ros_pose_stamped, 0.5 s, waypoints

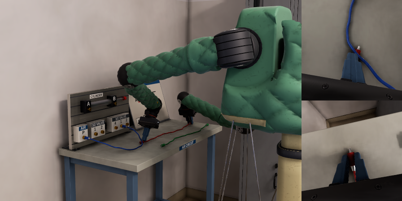R 710 -787 816, -1 -50 -87, -100 2 0, 13. L 726 -206 828, 3 50 -87, 100 -3 2, 0. Base. Camera -378 1593 1381, 50 -85 -16, -86 -51 0
right_pose: {position: {x: 0.7099, y: -0.7868, z: 0.8161}, orientation: {x: 0.675, y: -0.691, z: 0.181, w: 0.184}}
right_gripper: {position: 0.0132}
left_pose: {position: {x: 0.7257, y: -0.2056, z: 0.8283}, orientation: {x: -0.691, y: -0.675, z: -0.191, w: 0.173}}
left_gripper: {position: 0.0000}
base: {forward: 0.0000, left: 0.0000, turn_left: 0.000}

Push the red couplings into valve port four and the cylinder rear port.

right_pose: {position: {x: 0.7114, y: -0.7795, z: 0.8436}, orientation: {x: 0.675, y: -0.691, z: 0.180, w: 0.184}}
right_gripper: {position: 0.0002}
left_pose: {position: {x: 0.7246, y: -0.2103, z: 0.8442}, orientation: {x: -0.693, y: -0.674, z: -0.185, w: 0.178}}
left_gripper: {position: 0.0002}
